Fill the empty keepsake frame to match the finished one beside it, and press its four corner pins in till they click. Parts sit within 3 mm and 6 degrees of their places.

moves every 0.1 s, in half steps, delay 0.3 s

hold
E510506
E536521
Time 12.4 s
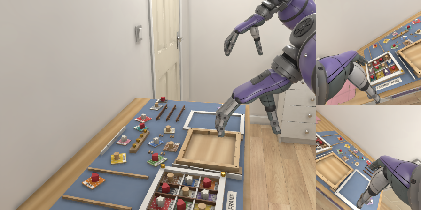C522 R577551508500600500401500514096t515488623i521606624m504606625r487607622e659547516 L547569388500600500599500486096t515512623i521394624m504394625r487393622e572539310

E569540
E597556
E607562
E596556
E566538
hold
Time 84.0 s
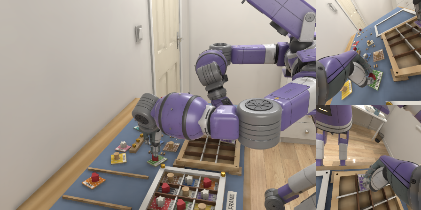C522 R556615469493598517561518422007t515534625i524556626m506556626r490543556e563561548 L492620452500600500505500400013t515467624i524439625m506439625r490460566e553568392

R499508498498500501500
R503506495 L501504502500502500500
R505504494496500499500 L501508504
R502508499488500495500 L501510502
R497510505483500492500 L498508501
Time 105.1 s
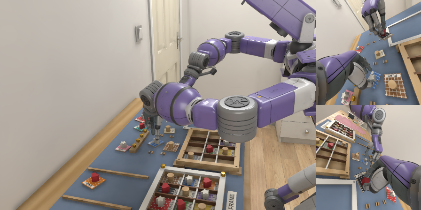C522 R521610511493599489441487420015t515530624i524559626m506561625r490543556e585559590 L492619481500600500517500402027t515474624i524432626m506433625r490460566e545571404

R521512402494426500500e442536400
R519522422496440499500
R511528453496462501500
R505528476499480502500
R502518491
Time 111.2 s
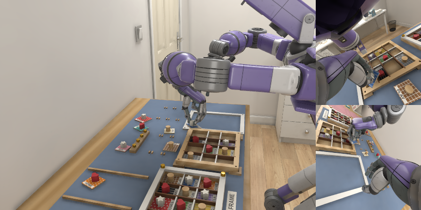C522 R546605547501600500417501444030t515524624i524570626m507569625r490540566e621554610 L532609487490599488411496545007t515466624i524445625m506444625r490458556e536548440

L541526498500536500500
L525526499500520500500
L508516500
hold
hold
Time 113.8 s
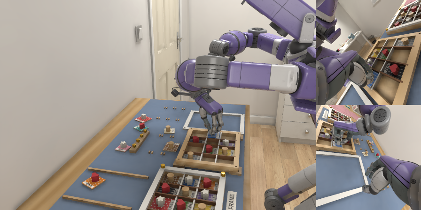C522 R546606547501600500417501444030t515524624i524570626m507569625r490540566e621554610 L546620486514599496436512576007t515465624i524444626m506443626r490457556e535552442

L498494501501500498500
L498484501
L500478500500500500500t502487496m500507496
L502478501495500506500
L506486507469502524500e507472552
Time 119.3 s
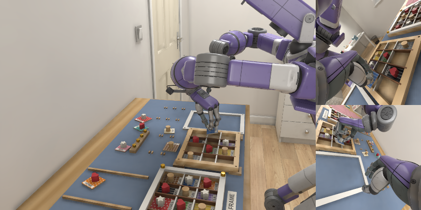C522 R546606547501600500417501444030t515524624i524570626m507569625r490540566e621554610 L543615486521598498436515575007t515466624i524445625m506444624r490457556e535551442

L501504496493500498500
L499508502488500493500
L496512507485500490500
L496512507486500489500e500512535
L496512507487500491500
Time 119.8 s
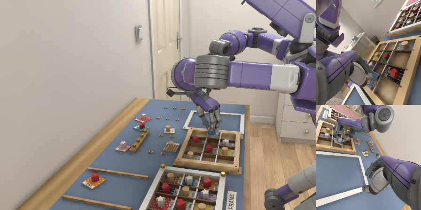C522 R546606547501600500417501444030t515524624i524570626m507569625r490540566e621554610 L544616485523597494436520574007t515466624i523445625m506444625r490457556e535552443

L495512506490500495500
L496512507492500494500
L501500498502500501500
hold
Lt501489496m499508497
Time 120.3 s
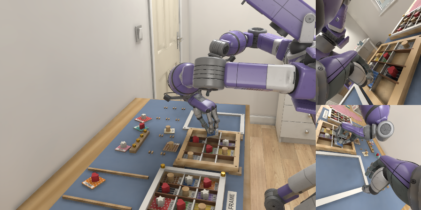C522 R546605547501600500417501444030t515524624i524570626m507569625r490540566e621554610 L543618486530594484438532572007t515465624i524443626m507443625r490457556e535555450

hold
hold
hold
hold
L498494501
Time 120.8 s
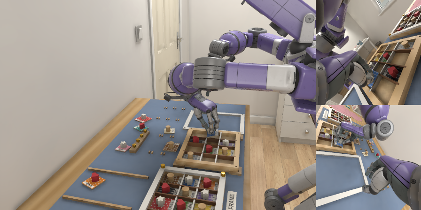C522 R546606547501600500417501444030t515524624i524570626m507569625r490540566e621554610 L543618486528595486437530572007t515466624i523444625m506444625r490457556e535555449

L498486501
L500482500
L502484499504500499500t501486496m500505498
L501490498524504497500
L499496498542506494500e500492437
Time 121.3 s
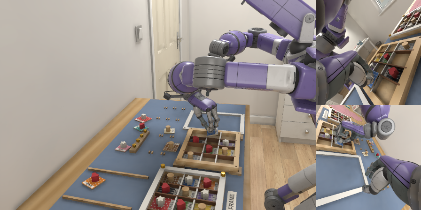C522 R546606547501600500417501444030t515524624i524570626m507569625r490540566e621554610 L543616486528595486437529572007t515466624i523445625m506444625r490457556e535554448

L499498498536504494500
hold
hold
hold
L502502499499500502500
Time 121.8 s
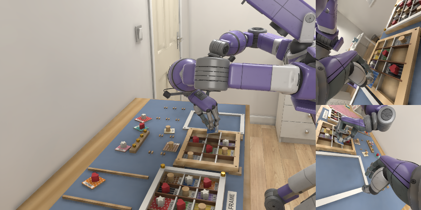C522 R546606547501600500417501444030t515524624i524570626m507569625r490540566e621554610 L543614486531595506440515579007t514466624i523444625m506444625r490457556e535552439

L504506499496498507500
L506508498493496510500
L506510498494496508500
L504508499
L503506495
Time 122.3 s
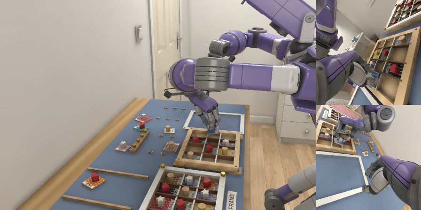C522 R546606547501600500417501444030t515524624i524570626m507569625r490540566e621554610 L544616486527596503439515578007t514466624i523444625m506444625r490457556e535552439

L504504493
L504502491
L501506496494500495500
L499508502487500491500
L496512507485500490500
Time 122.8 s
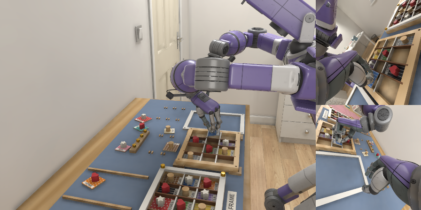C522 R546606547501600500417501444030t515524624i524570626m507569625r490540566e621554610 L545617485526597503438515577007t514466624i523444625m506444625r490457556e535553438

L496512507487500491500i499507498m500507497
L495514506487500491500
L495514506490500493500e501508531
L495514506492500494500e501510525
L495512506495500497500
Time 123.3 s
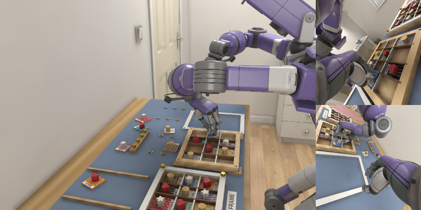C522 R546606547501600500417501444030t515524624i524570626m507569625r490540566e621554610 L544619485533594492439528574007t514466624i524444626m507444626r490457556e535557446

L499498498501500502500
L499498498502500501500
L498498499t502488496i498509496m499509495
hold
hold
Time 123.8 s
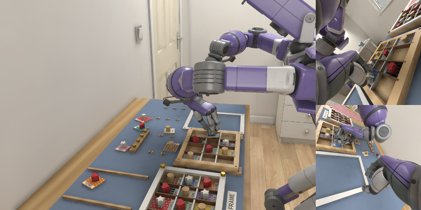C522 R546606547501600500417501444030t515524624i524570626m507569625r490540566e621554610 L544620486535593489440532573007t514465624i524444626m507443626r490457556e535557448

hold
L498492501498500501500
L498484501
L499480502i498508498m499507497e501484504
L500480500e502480499
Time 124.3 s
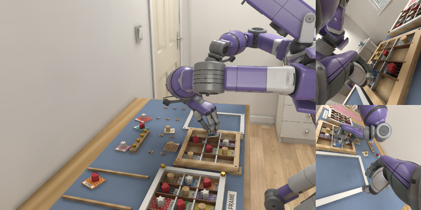C522 R546606547501600500417501444030t515524624i524570626m507569625r490540566e621554610 L544619486536593489440532573007t514466624i524444625m507444625r490457556e535557448

L501486502504500501500e501484496
L499494504508502500500
R500502500 L499500504508502500500
hold
hold
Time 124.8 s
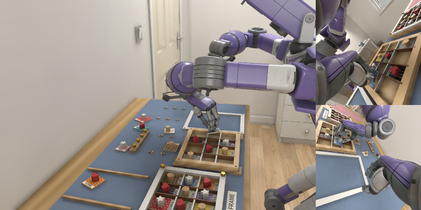C522 R546606547501600500417501444030t515524624i524570626m507569625r490540566e621555610 L544616486535593490440530574007t514466624i524445626m506444625r490457556e535554448

hold
L501502498
L503504495501500498500
L505506494503500497500
L503508497
L502508499
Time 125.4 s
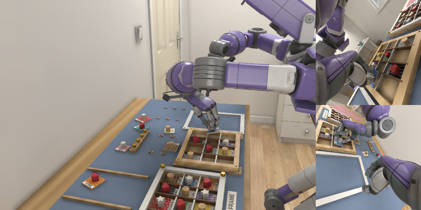C522 R546606547501600500417501444030t515524624i524570626m507569625r490540566e621555610 L544616486536593492441529575007t514466624i524445626m506444625r490457556e535554447

L505506503
L510504505
L508504506501500496500
L501508502503500489500
L495510497506498484500
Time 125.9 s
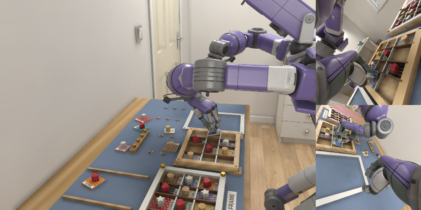C522 R546606547501600500417501444030t515524624i524570626m507569625r490540566e621555610 L545618486536593493441529575007t514466624i524445626m506444625r490457556e535555446

L493514498508498485500
L493514498508500485500e500512500
L500500500500500500500t503488497i498509496e500498500
Le500496500
hold
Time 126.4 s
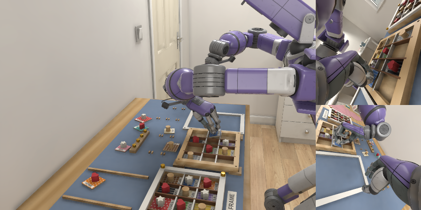C522 R546606547501600500417501444030t515524624i524570626m507569625r490540566e621555610 L545620486547588498444532577007t514464623i524444626m506442626r490457556e535559446

hold
hold
hold
hold
L501500502499500504500
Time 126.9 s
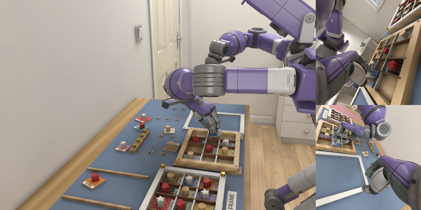C522 R546606547501600500417501444030t515524624i524570626m507569625r490540566e621554610 L545619486545589497443531576007t514465624i524444626m506443626r490457556e535559446

L499500502499498511500
L498500501498498515500
L498500501499500517500
L501502502500502513500
L501504502500500513500
L502506499499500511500
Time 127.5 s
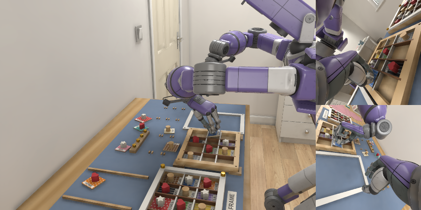C522 R546606547501600500417501444030t515524624i524570626m507569625r490540566e621554610 L545619486537593496440527575007t515466624i524444626m506444626r490457556e535557445

L502506499499500511500
L502508499501500510500
L504508499501500510500
L504510499503500510500
L504510499502500508500
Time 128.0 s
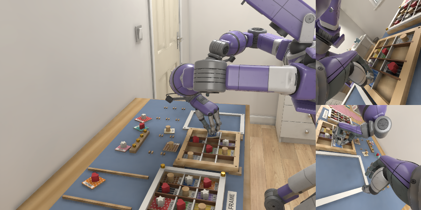C522 R546606547501600500417501444030t515524624i524570626m507569625r490540566e621554610 L545620486527596496438521576007t515466624i524444625m506444625r490457556e535555444

L502510499502500506500e501494496
L500510500e501494502
L498500501500500500500e500500500
Lt505488496m499508496e500502500
hold
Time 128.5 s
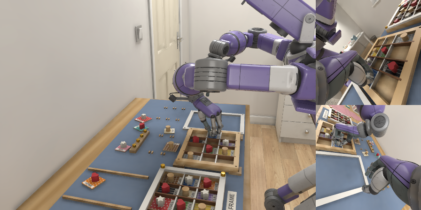C522 R546606547501600500417501444030t515524624i524570626m507569625r490540566e621555610 L546622486521598497437516576006t514465624i524444626m506443626r490457556e535554443

hold
hold
hold
Lt504490497i498507498m500507497
L498500501500498500500t502496499i499503499m500503499
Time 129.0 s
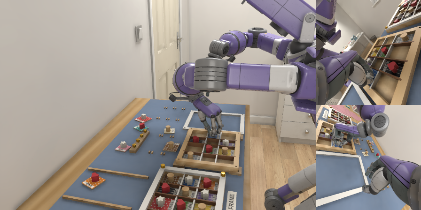C522 R546606547501600500417501444030t515524624i524570626m507569625r490540566e621554610 L546622486521598497437516576006t514465624i524444626m505444625r490457556e535554443

Lt500501500i500500499m500499500
L498498501500500500500i500499500
L498488501t500502500i500499500m500499500
L498478501t501503500i500498500m500498499
L494466502501492502500t501503500
L487462504501482502500i500498500m500498500
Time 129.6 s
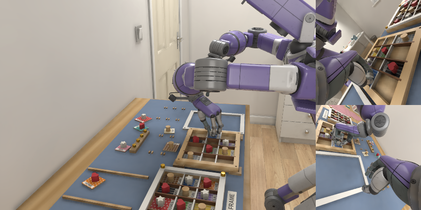C522 R546606547501600500417501444030t515524624i524570626m507569625r490540566e621554610 L545621486521598497437516576010t514467624i524442626m505441626r490457556e535554443

L472472510501462502500t500499500i500497500m500498500r500502505
L459490516499446502500t500499500r500503506e501500483
L447500520499432504500m501499500r500502508e500502485
L442500521500424506500e500504479
L438498522500420506500r500500504e501506475
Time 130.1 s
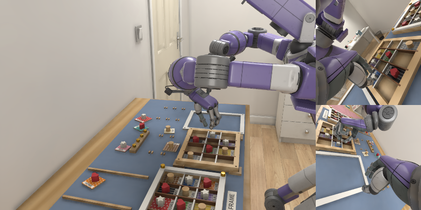C522 R546606547501600500417501444030t515524624i524570626m507569625r490540566e621554610 L540614488519598502420514558015t514469624i524439626m505439625r490459560e535551440

L438500522497418505500e501510475
L438500524497416505500
L438500524497418503500
L438500524497418503500e501526468
L438500524497418503500
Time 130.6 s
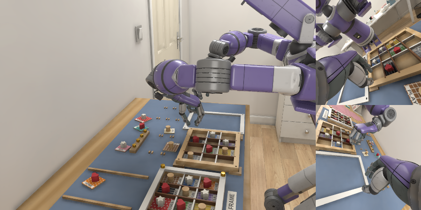C522 R546606547501600500417501444030t515524624i524570626m507569625r490540566e621555610 L524614495510599511401511492015t514469624i524438626m506438625r490460566e535553434

L438500524495418504500
L439500526494420502500
L438498529496418501500e504486484
L435498527496418501500
L437498527496418501500
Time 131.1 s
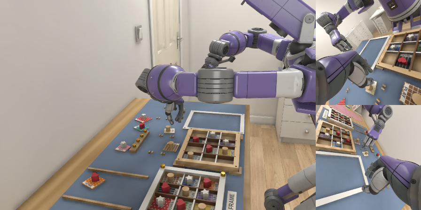C522 R546606547501600500417501444030t515524624i524570626m507569625r490540566e621555610 L508614501500600509432507427015t514469624i524438626m506438625r490460566e536557428

L437502527496416499500e501472504
L437500527496418499500e501462518
L437500527496418499500e502462527
L437500527497418497500e501466537
L439502526497422497500e501474546
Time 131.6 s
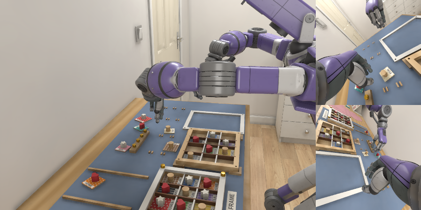C522 R546606547501600500417501444030t515524624i524570626m507569625r490540566e621554610 L491614507497600503498503400015t514469624i524438626m506438625r490460566e537550428

L447506524498434499500e499484548
L458518521498444499500e498498544
L475522514500466500500e496508530
L488526508500482500500e497512518
L495516504e498510507
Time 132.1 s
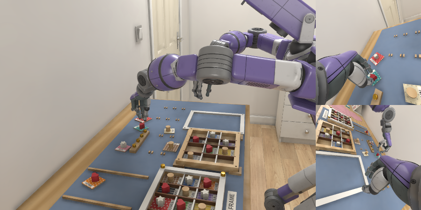C522 R546606547501600500417501444030t515524624i524570626m507569625r490540566e621554610 L477615513500600500558500418015t514469624i524438626m506438625r490460566e536546439

hold
L502504499498500501500
hold
hold
Lt501503500i500497500m500497500
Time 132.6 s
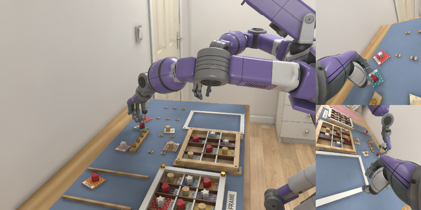C522 R546606547501600500417501444030t515524624i524570626m507569625r490540566e621555610 L475619514500600500564500424015t514469624i524438626m506438625r490460566e536548441

Lt501507500i500493500m500493500
hold
Lt500504500
hold
hold
hold
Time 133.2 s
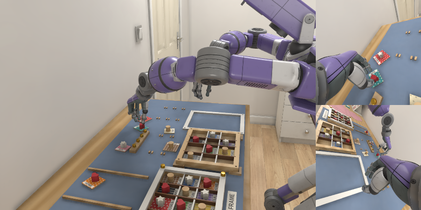C522 R546606547501600500417501444030t515524624i524570626m507569625r490540566e621555610 L475619514499600500564500424028t515475624i524432626m506432625r490460566e536547441

L502502501502498499500
L505504503501496498500e499506496
L505506503e498506501
L502510501e498510499
L501512502e498514499
L498510501
L500514500
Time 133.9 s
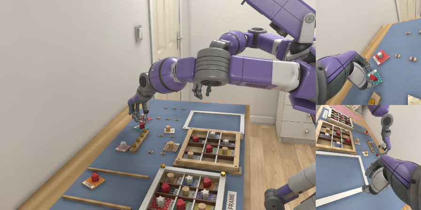C522 R546606547501600500417501444030t515524624i524570626m507569625r490540566e621555610 L476620514501600500566500425029t515475624i524431626m506431625r490460566e536549441

L500506500
L502510499
L500510500
hold
hold
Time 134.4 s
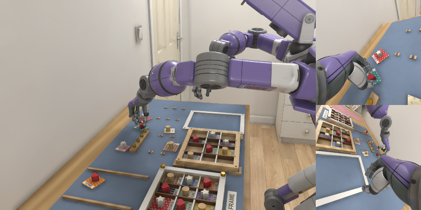C522 R546606547501600500417501444030t515524624i524570626m507569625r490540566e621555610 L476622515501600500566500425029t515475624i524431626m506431625r490460566e535551441

L500500500
hold
Ri500499500 Lt500498500i500504500m500503500
L500500500500498500500t500495500i500506500m500505500
Li500506500m500505500
Lt500496500i500506500m500505500
Lt500497500i500506500m500505500
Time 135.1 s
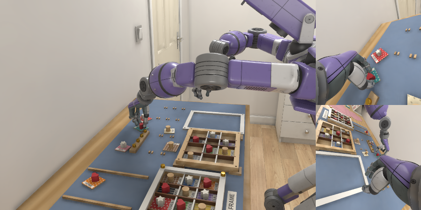C522 R546606547501600500417501444030t515524624i524569626m507569625r490540566e621555610 L476624515501600500566500425026t515474624i524433626m506433625r490460566e535551441

Lt500497501i500506500m500505500
Lt500497501i500507500m500505500
Lt500495500i500507500m500506500
Lt500496499i499503499m500502499
Lt501490497i498504498m500503498r500500499
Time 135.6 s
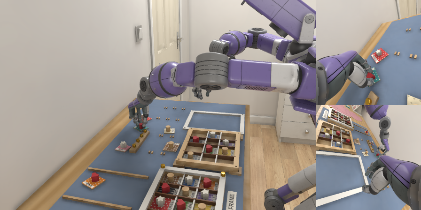C522 R546606547501600500417501444030t515524624i524569626m507569625r490540566e621555610 L476624515500600500566500425012t515469625i524442626m506441626r490460566e535551441

L500498500t501485495i498505497m499505497r500500497
L501488502t501484495i498507497m499506497
L502474499500502500500t501486495r500500497
L508456493500510500500i498508497m500507497r500500497
R499500498 L518444482498520501500
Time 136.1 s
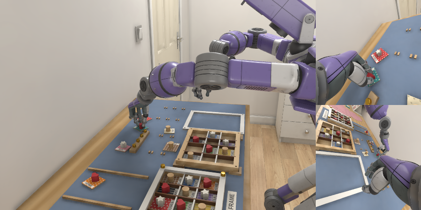C522 R546606547501600500417501444030t515524624i524569626m507569625r490540566e621555610 L476623515501600500566500425008t515466624i524444626m506442626r490460564e535551441

R491502490 L535448463498536501500r500500497e508482441
R480504481 L553460447496552501500
R462510461 L568480432496568501500r500499497
R444514443 L578494423494580502500
R424516426 L582502418494586502500e520530419
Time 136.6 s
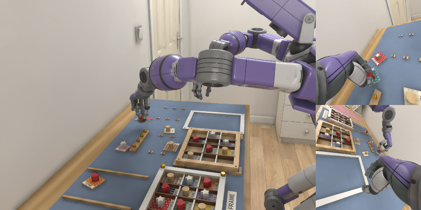C522 R545606546501600500417501444030t515524624i524569626m507569625r490540566e618554609 L481612510500600499551499414008t515466624i524444626m506442625r490460560e537547430

R416516418 L583502420497586503500r500499499e521522429
R413518415 L583500420497584503500e523516437
R415518415e403500426 L583500420497582503500e522514446
R412520413e407504417 L584502417497586503500r500499499e525514449
R415518416501502502500e419510415 L584502417499586502500e523512452
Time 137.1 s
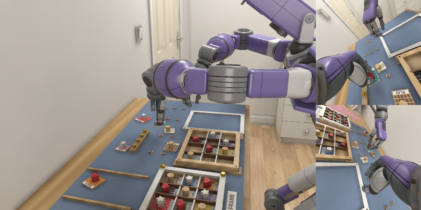C522 R528610529501600500417501444030t515524624i524569626m507569625r490540566e594554597 L500610490494600497485496401008t515466624i524444626m506442625r490458557e542553410

R427522430e436518425 L582502418499584502500e524508453
R442528444e452520437 L584502417499584504500e529506456
R463528467e471518458 L582502418501584504500e529504456
R480526481e485516477 L584502415501586504500
R492516494e496510495 L582502416501584502500
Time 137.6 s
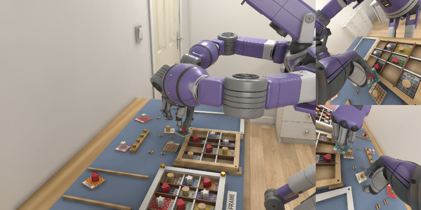C522 R508615509502600501417502445030t515524624i524569626m507569625r490540566e575557578 L521610470488599503423493437008t515466624i524444626m506442625r490457556e549555397

Re500504500 L579502421501580502500
L568512432502570501500
R500500500 L553524445502556501500
L535532463500538500500
L519528480498520499500
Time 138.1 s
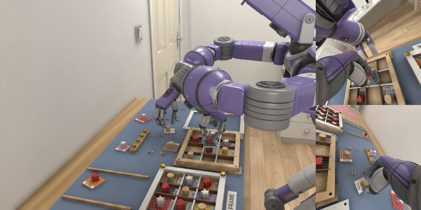C522 R504619506501600501417501445030t515524624i524569626m507569625r490540566e573559574 L541610450489599513401489503008t515466624i524444626m506442625r490457556e559557385

L508518493
hold
L500500500500500500500
hold
L498500501
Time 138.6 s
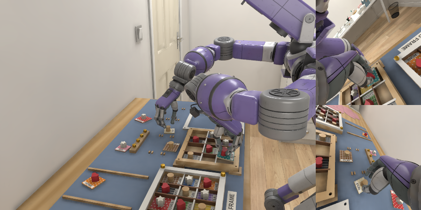C522 R504620506501600501417501445030t515524624i524569626m507569625r490540566e573559574 L548616443493599516404489527008t515466624i524444626m506442625r490457556e562559383

R501502502 L495502497501500498500
R501506502498502501500 L491504496500500494500
R501508502 L490506495
R500508500 L495508497
R500506500 L499508498
R500506500501500502500 L503506495
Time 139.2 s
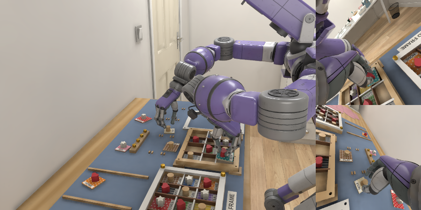C522 R504620506500600500416500446030t515524624i524569626m507569625r490540566e573560575 L547616442496599516404492527008t515466624i524444626m506442625r490457556e561559383

R500508500 L503504495498500499500
R500508500 L502506499490500495500
R500506500 L497510505483500492500
L496512507483500492500
L495512506484500494500
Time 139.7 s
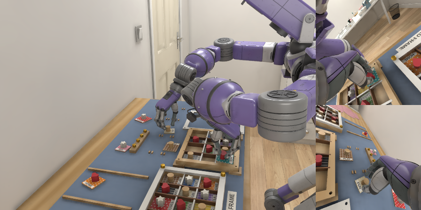C522 R504622506500600500416500446030t515524624i524569626m507569625r490540566e573561575 L547618442497599513404494527008t515466624i524444626m506442625r490457556e561560384

L497510505486500496500
L497510505491500496500
L499512504495500497500e487496514
L499510502
Lt501488496
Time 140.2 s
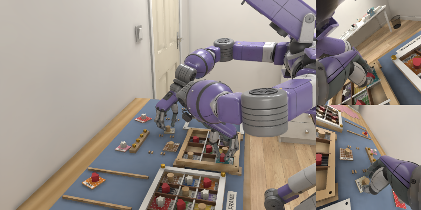C522 R504623506500600500416500446030t515524624i524569626m507569625r490540566e573561575 L547621443503600500404502527008t515466624i524444626m506442625r490457556e554561390

hold
hold
Rt500502500i500497500m500498500 Lt501490497m500506497
R498502501t500505500i500494500m500495500 Lt500496499i500503499m500502499
Ri500494500m500495500 Lt500501500i500499500m500499500
R499502498t500505500i500494500m500494500 L500498500t500501500
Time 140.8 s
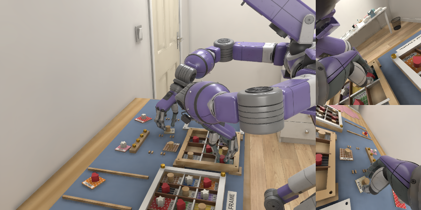C522 R504622506500600500416500446029t515525624i524568626m507569625r490540566e573561575 L547622443503600500404503527008t515466624i524444626m506442625r490457556e554560391

Rt500504500i500494500m500494500 L500488500t500502500i499498500m500498500
Rt500504500i500494500m500494500 L498476501t500503500i499498500m500498500
Rt500499500i500498500m500494500 L490466503500492500500t500505500i500495500m500495500
Rt500504499i499496499m500498499 L479464508500480500500t500507500i500490499m500492500r500502505
Rt501510497i499495498m499497498r500500499 L459476516500460500500t500505500i500492499r500503506
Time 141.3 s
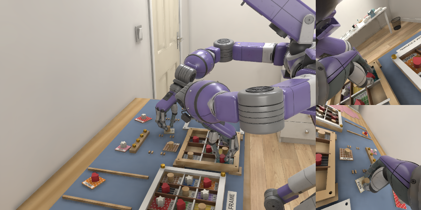C522 R504623506500600500416500446015t515530625i524560626m507560626r490540566e573562575 L546620443503600500404503527014t515469624i523441626m506440626r490457556e554559391

R500498500t501516495i499493497m499496497r500500497 L438490524500442500500t500502501r500502508
R500488500 L419500530500424500500t500499500e491498511
R502476499i498492497m500495497r500500497 L410500533501416502500t500499500r500500504e489498514
R510456493498502501500t502513497m500494498r500500497 L406498534499412502500e489500514
R522444483497504503500 L404500536499408502500e489502514
